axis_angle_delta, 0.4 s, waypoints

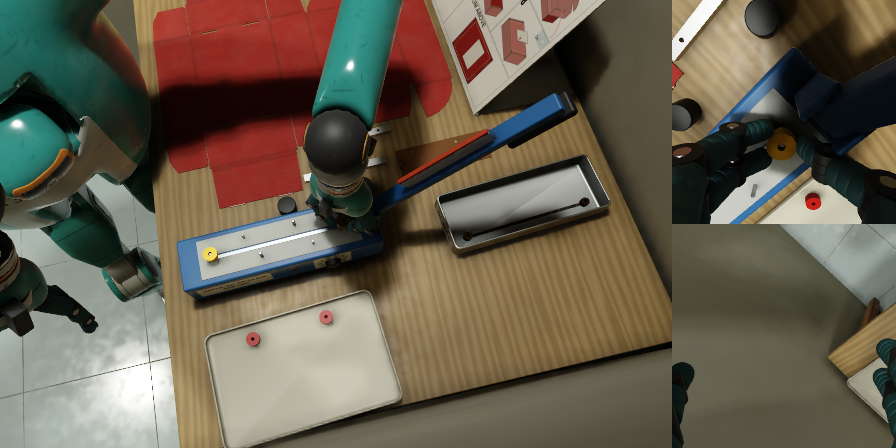R 391 -91 285, 20 -43 -88, -27 84 -48, 126, tips 0 -75 146, 12 74 147, -12 74 147. L 406 316 96, 1 0 -100, 94 35 1, 16, tips 0 17 145, 12 -16 147, -12 -16 146. Base. Camera 643 172 829, -30 17 -94, 58 81 -5

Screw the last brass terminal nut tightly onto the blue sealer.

right position: 0.0 0.0 0.0
left position: 0.1 -0.2 0.0; rotation: 0.02 -0.01 -1.00 37.8; gripper: 0.0; thumb: 0.0 -0.8 -0.3; index: 0.0 0.6 -0.2; middle: 0.0 0.4 -0.1
base: 0.0 0.0 0.0
